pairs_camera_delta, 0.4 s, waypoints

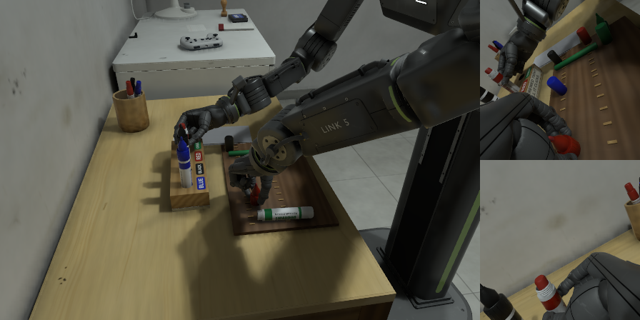R -119 -40 748, -33 76 -56, -94 -18 30, 7, tips 13 24 104, 13 51 105, 5 37 58, -8 34 52, -17 33 47. L 29 66 674, 2 84 54, 55 44 -71, 17, tips 12 -23 104, 20 -52 106, 5 -52 105, -8 -34 55, -18 -33 50. Base. Camera 1195, -1 -84 -54

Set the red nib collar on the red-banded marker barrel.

R: position x=+2 y=+0 z=+1 rotation rx=-0.2 ry=-0.2 rz=+0.3 grip=-7 thumb thumb_x=+2 thumb_y=+13 thumb_z=-4 index index_x=+2 index_y=-11 index_z=-4 middle middle_x=+0 middle_y=+0 middle_z=-4 ring ring_x=+0 ring_y=+0 ring_z=-3 little little_x=+0 little_y=+0 little_z=-3 | L: position x=-2 y=-17 z=-10 rotation rx=+0.0 ry=-2.5 rz=-1.7 grip=-16 thumb thumb_x=+1 thumb_y=-9 thumb_z=-2 index index_x=-1 index_y=+5 index_z=-2 middle middle_x=+0 middle_y=+4 middle_z=-2 ring ring_x=+0 ring_y=+0 ring_z=-3 little little_x=+1 little_y=+0 little_z=-3 | base forward=+0 left=+0 turn_left=+0.0
